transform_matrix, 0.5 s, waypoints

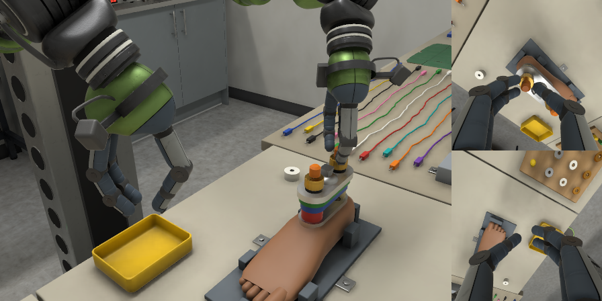R 530 -270 199, 0 0 -100, -85 -52 0, 17, tips 0 -17 145, 12 16 147, -12 16 147. L 612 36 162, -3 4 -100, 61 -79 -5, 20, tips 0 19 146, 12 -18 146, -12 -17 147. Base. Camera 865 -500 464, -60 65 -47, 75 66 -4
right matrix: 0.521 -0.853 0.002 0.530 -0.853 -0.521 -0.002 -0.270 0.003 -0.001 -1.000 0.199; gripper: 0.017; thumb: 0.000 -0.017 0.145; index: 0.012 0.016 0.147; middle: -0.012 0.016 0.147
left matrix: 0.791 0.610 -0.033 0.612 0.611 -0.790 0.042 0.036 -0.001 -0.054 -0.999 0.162; gripper: 0.020; thumb: 0.000 0.019 0.146; index: 0.012 -0.018 0.146; middle: -0.012 -0.017 0.147
base: 0.000 0.000 0.000

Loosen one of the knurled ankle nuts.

right matrix: 0.521 -0.853 0.002 0.530 -0.853 -0.521 -0.003 -0.270 0.003 0.000 -1.000 0.199; thumb: 0.000 -0.017 0.146; index: 0.012 0.017 0.147; middle: -0.012 0.017 0.147
left matrix: 0.834 -0.551 0.025 0.611 -0.551 -0.833 0.038 0.036 0.000 -0.046 -0.999 0.163; index: 0.012 -0.017 0.146; middle: -0.012 -0.017 0.146
